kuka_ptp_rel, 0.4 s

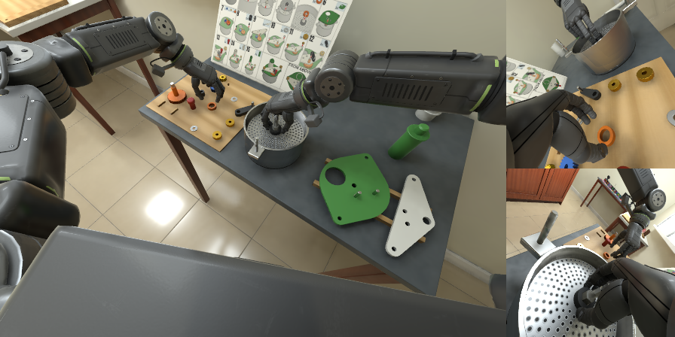R joints 98 30 -107 103 94 -38 -1, 486 15 75, 0 0 -100, 30 95 0, 26, tips 13 21 104, 20 60 105, 5 59 105, -9 36 47, -18 36 42. L joints 90 42 -104 61 134 -66 -78, 596 235 47, 0 0 -100, -9 100 0, 38, tips 13 -14 104, 20 -65 105, 5 -65 106, -9 -34 55, -18 -32 50. Torso joints 684. Base. Head 10 60. Camera 120 12 487, 49 9 -87, 17 -98 0

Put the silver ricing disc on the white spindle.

R: PTP_REL {A1 0.00, A2 0.13, A3 0.02, A4 0.07, A5 0.01, A6 -0.02, A7 -0.08}
R: GRIP(32.1)
R: SET_thumb({thumb_x 0.2, thumb_y -8.5, thumb_z 1.2})
R: SET_index({index_x 0.3, index_y 6.7, index_z 1.1})
R: SET_middle({middle_x 0.0, middle_y 5.5, middle_z 1.1})
L: PTP_REL {A1 -2.14, A2 -0.71, A3 -0.84, A4 -1.27, A5 0.86, A6 1.77, A7 -2.19}
L: GRIP(38.4)
SET_torso({t1 0.9})
